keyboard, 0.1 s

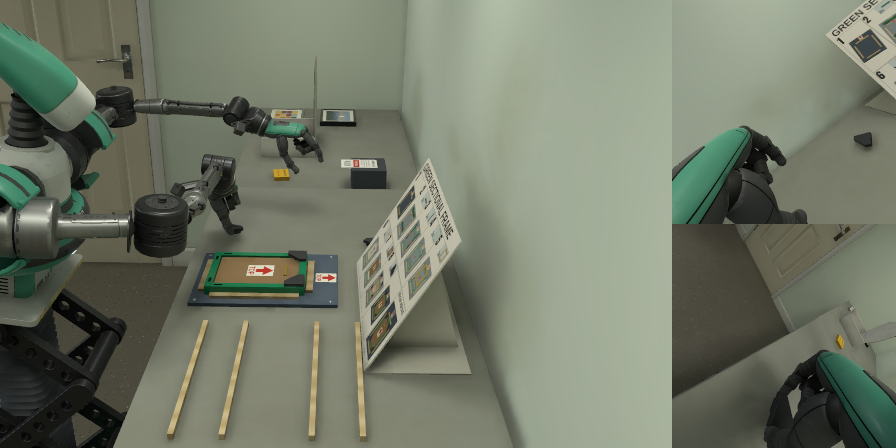R -260 721 1585, 24 97 9, -38 0 93, 23, tips 15 20 124, 15 71 125, 7 44 65, -10 41 58, -22 41 52. L -64 597 1704, 46 88 -4, -88 47 7, 36, tips 15 -12 124, 15 -82 126, 6 -44 74, -10 -40 66, -21 -39 60. Base. Camera 760, 1 41 91, 100 -2 0

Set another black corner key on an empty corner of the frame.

R> r15 s13 e1 x15 L> x1
